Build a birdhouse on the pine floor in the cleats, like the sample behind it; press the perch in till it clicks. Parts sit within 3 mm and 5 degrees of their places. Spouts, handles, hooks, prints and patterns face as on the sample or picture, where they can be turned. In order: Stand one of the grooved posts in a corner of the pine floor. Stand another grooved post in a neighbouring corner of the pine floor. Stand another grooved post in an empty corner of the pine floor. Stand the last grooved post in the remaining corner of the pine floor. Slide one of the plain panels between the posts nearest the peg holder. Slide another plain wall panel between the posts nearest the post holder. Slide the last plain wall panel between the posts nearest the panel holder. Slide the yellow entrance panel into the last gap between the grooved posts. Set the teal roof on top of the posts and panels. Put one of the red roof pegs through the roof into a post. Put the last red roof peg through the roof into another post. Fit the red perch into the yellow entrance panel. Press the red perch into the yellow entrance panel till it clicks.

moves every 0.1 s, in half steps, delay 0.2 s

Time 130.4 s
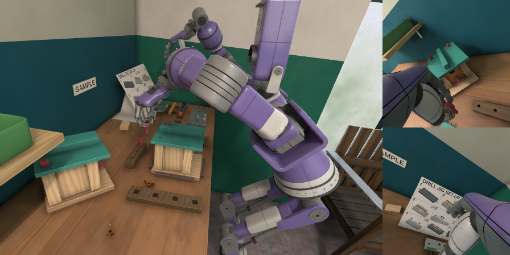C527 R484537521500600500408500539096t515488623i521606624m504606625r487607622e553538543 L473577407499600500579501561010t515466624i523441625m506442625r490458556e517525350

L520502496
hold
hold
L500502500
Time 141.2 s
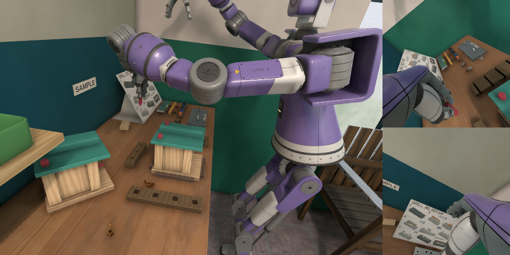C527 R483489521500600500408500538096t515488623i521606624m504606625r487607622e558489536 L457562435500600500487500401004t515463624i524445625m506443625r490458557e513530379

R504508490t500502501i500498501m500497500r500497500 L507500486500500504500
R507522474t500508501i500492501m500492500r500492500 L516504470500502511500
R512542450t500511501i500489501m500488500r500488500 L531512443499504520500
R517556433t500512500i500487500m500488500r500488500 L544514422500506528500
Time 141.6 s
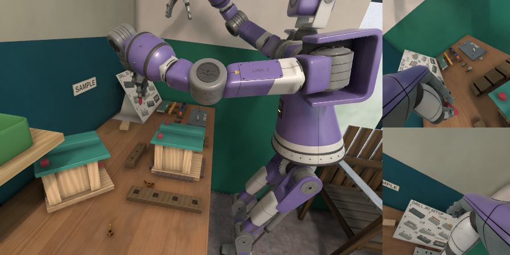C527 R484491519500600500408500539096t515489623i521605625m504605625r488605622e558490537 L458562434497600500487499401004t515463624i524445625m506443625r490458557e514533374

R518570422t500512500i500489500m500488500r500488500e503514507 L554518408500506532500
R520574419t500513500i500488500m500488500r500488500e502512506 L556520402499506535500t501490497i498506498m500505498r499499499
R521574418t500512500i500489500m500488500r500488500e493512498 L558522402499508535500t501489497
R520574419t500507500i500497500m500499500r500495500e482520492 L557522404499508535500t501488497m500506498
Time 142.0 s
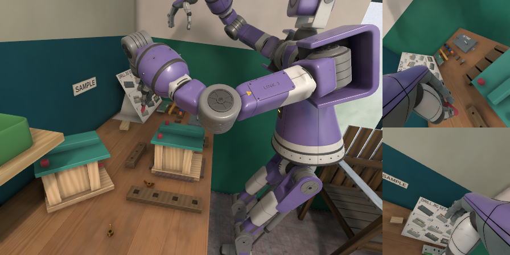C527 R487503505500600500408500539070t515504624i521589625m504590625r488590622e558494538 L466566417477597500484496401004t515463624i524445625m506443625r490458557e525545349

R519576417t501519498i500490499m500496499r500496500 L556524402499508535500
R519576417t500502500i500498500m500497500 L558524402499508535500
R521574416t500510499i500492499m500494499 L559528410499508535500
R520572421t499493501i500502501m500498501 L559530421500508537500
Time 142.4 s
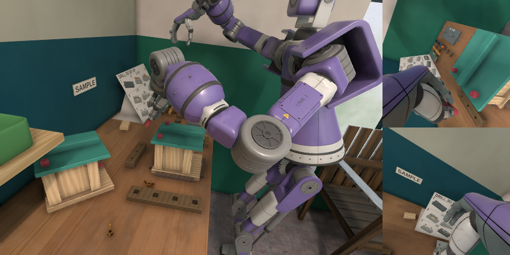C527 R491519488500600500408500539046t515520624i521578625m504583625r488581622e554499536 L477570397452588501480490402004t515463625i524445626m506443626r489457556e547547324

R519572424i500502500e466502468 L560536435499508535500
R516568427e467496466 L559540449498506533500
R514558438 L552538464498506529500
R512544450 L543532479499506524500
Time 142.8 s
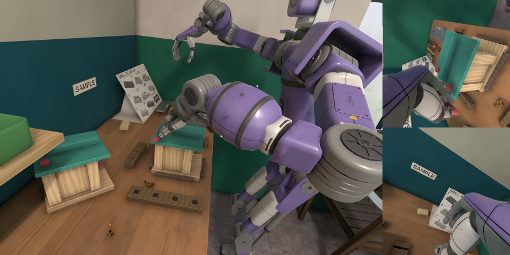C527 R495536470500600500408500539048t515516625i521579625m504579626r488580622e546501530 L490577380429571503479483404004t515463625i524445626m506443626r489457556e570530307

R508538460 L535528486499504520500
R508536460e476506473 L533526487500504517500
R508530467e482496475 L530522490501504514500
R507522474e488490481 L526518494500502511500
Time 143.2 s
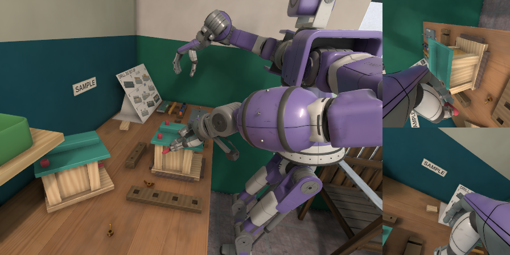C527 R497544461500600500408500539049t514515625i521579625m504579626r488580622e541503523 L497583377420560505478479405004t515463625i524445626m506443626r489457556e573510305

R505516481e492492484 L521514498499502509500
R504516483 L519516499499502509500
R504520483 L519518499499502509500
R503516481 L516514498499502509500
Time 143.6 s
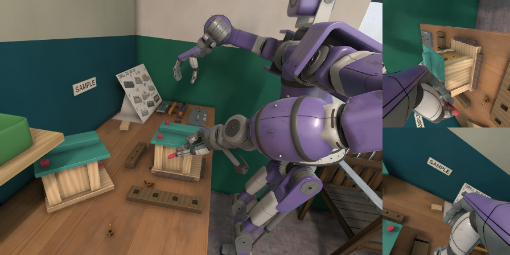C527 R499549456500600500408500539049t514515625i521579625m504579626r488580622e538502520 L502586375416553507478478405004t515463625i524445626m506443626r489457556e577513304

R503516481 L518516497498502507500
R503516481 L518516497498502507500
R505518481e492504490 L519518499499502509500e521518498
R506520478e487510479 L521518498500502511500
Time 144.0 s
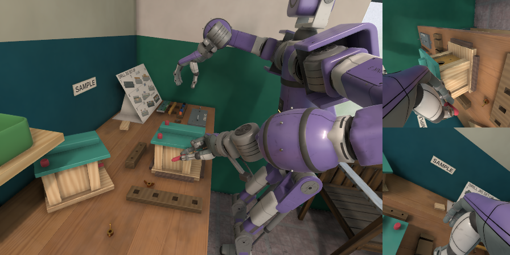C527 R499553452500600500408500539049t514515625i521579625m504579626r488580622e536504517 L505589375412548508478476406004t515463625i524445626m506443626r489457556e582516303

R506520476 L523522497500502511500e527524502
R506524476 L523524499499502509500e514516503
R506522476 L524524501500502511500e503504501
R505522474 L524520501501502513500e492500501
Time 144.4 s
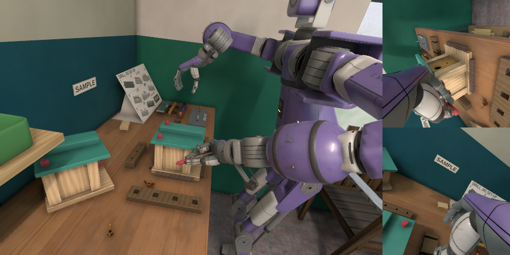C527 R500557447500600500408500539049t514515625i521579625m504579626r488580622e533506512 L509592375409542509479474406004t515463625i524445626m506443626r489457556e586521303

R505524474e488504475 L524520501500504511500e483496500
R508532465e485494461 L532530505498504516500e460496503
R514552443e476506439 L548548513498506527500
R516570431 L561560530498508533500
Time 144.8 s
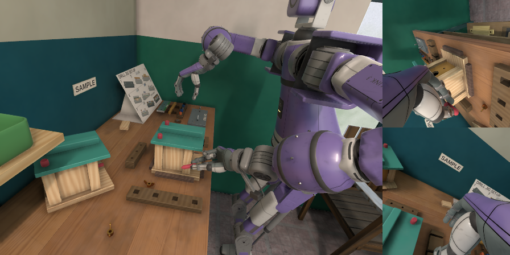C527 R502562442500600500408500539049t514515625i521579625m504579626r488580622e530507506 L514596375407534511479472406004t515463625i524445626m506443626r489457556e582520303

R515578440 L558560554499508530500e386580543
R510572460 L542548580500504526500e417604552
R505568481 L526538599500502517500e450608554
R502556495 L514528606500502511500e475602551
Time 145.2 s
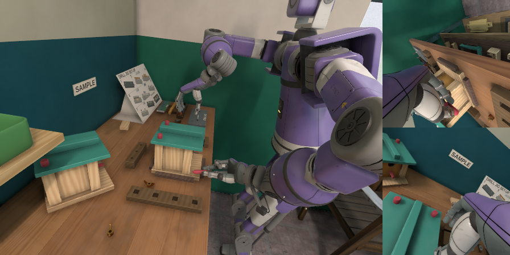C527 R504576429500600500408500539049t514515625i521579625m504579626r488580622e526514493 L525607383402513516481468407004t515463625i524445626m506443626r489457556e560534311

R500538500 L507520605500502506500e486588551
R498522501 L503516589500500504500
R498512501 L502510564
R501512502 L502508538498502501500
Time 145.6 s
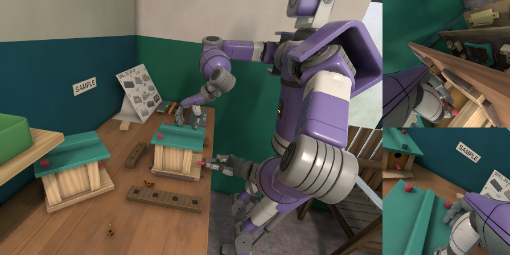C527 R505587428500600500408500538049t514515625i521579625m504579626r488580622e526519491 L528612405401505516483466407004t515463625i524445626m506443626r489457556e556553322

hold
L499502503
Rt501499500m500501500
hold
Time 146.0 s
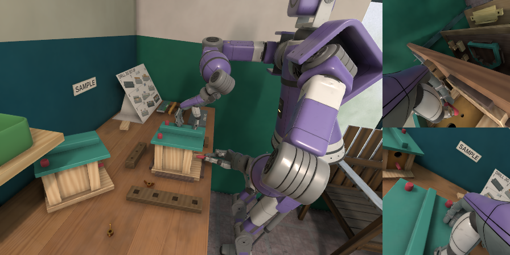C527 R505588428499600500408500539049t515515624i521579625m504579625r488580622e526520491 L528614412401504517483465408004t515463625i524445626m506443626r489457556e555557326

hold
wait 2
L497498499
hold
hold
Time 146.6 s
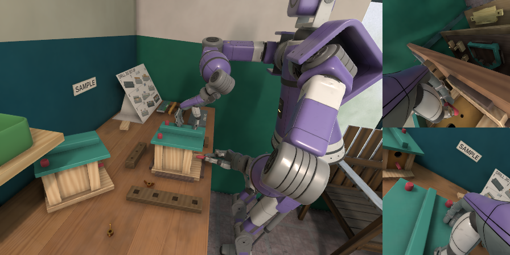C527 R505588428500600500408500539050t515515624i521579625m504579625r488580622e526520491 L528614412401504517483465408004t515463625i524445626m506443626r489457556e554556325

L500500500
hold
Rt501499500 L492502501501500502500
L482506503501498504500
L474506506502498506500
L474504506
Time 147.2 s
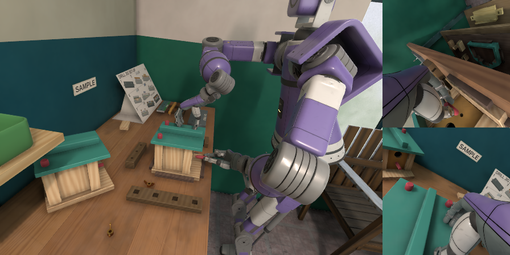C527 R505588428500600500408500539050t515515624i521579625m504579625r488580622e526520491 L526614412401502516484466407004t515463625i524445626m506443626r489457556e554557326

R502506499 L477502503
Rm499501501 L481502501
Ri500501501 L486500501
Rt502498501 L490500502
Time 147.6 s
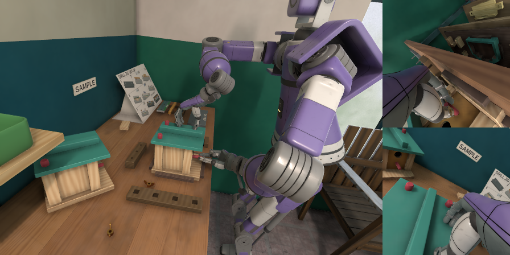C527 R505588428500600500408500539050t515515624i521579625m504579625r488580622e526520491 L522615413401501516485466407004t515463625i524445626m506443626r489457556e553557327

L494500500
hold
Ri500500499
Rt501498500
Lt502491497i499504498m499505497
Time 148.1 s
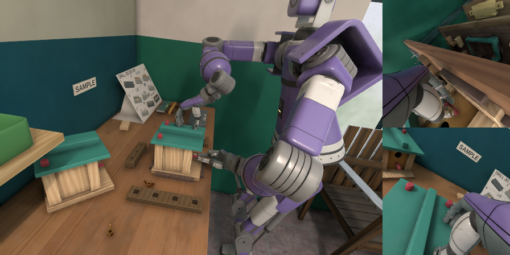C527 R505588428499600500408500538050t515515625i521579625m504580626r488580622e526520491 L521615413401501516485466407004t515463625i524445626m506443626r489457556e552557327

Lt501496499i500502499m500502499
Rm501500500 Lt500501500i500499500m500499500
Lt500501500i500499500
Rt501498500 Lt500502500i500498500m500498500
Lt500502500i500497500m500497500
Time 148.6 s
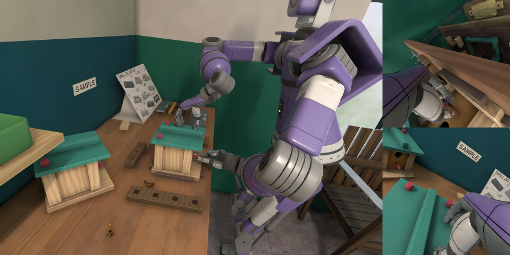C527 R505588428499600500408500538050t515514625i521579625m504580625r488580622e526520491 L521615413401501516485466407006t515464625i524444625m506443626r489457556e552557327

Lt500505500i500494500m500494500r500500501
Lt500505500i500493500m500493500r500501505
Rt500499500 Li500496500m500497500
Lt500501500r500501505
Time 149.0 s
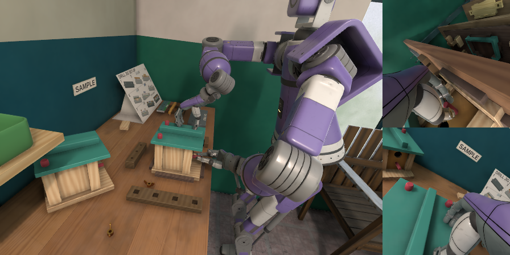C527 R505588428500600500408500539050t516514624i521579625m504579625r488580622e526520491 L520615413401501516485466407014t515468625i524439625m506438625r489457556e552557327

L502500499498500501500r501501505
Rm500501500 L511500500494502500500
L521500498487504499500r500501504
L527496498476506499500r500501502
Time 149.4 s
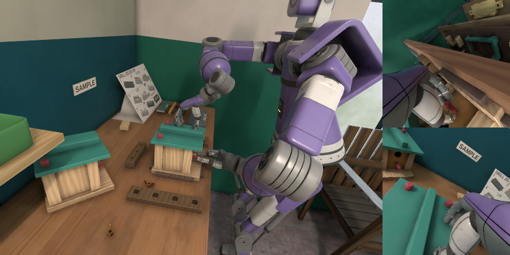C527 R505588428500600500408500539050t516514624i521579625m504579625r488580622e526520491 L521615413401501516485465408018t515470625i524437625m506436625r490459563e552557327

Rt499499500 L528490500470506499500e495488493
L522484506468508500500
Rm500500501 L514482509465508499500
L513480510465508499500
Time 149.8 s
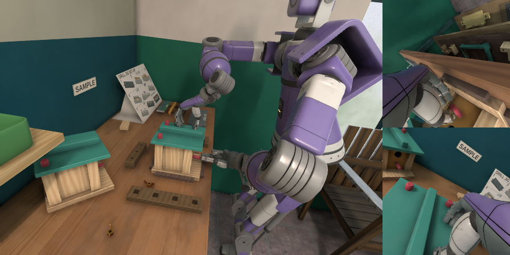C527 R505588428500600500408500539050t515514624i521579625m504580625r488580622e526520491 L526613414402505520480447418018t515470625i524437625m506436625r490460566e552555326

L513482510465508499500
L510484509470508499500
L508486510474506500500
L506492504485504500500
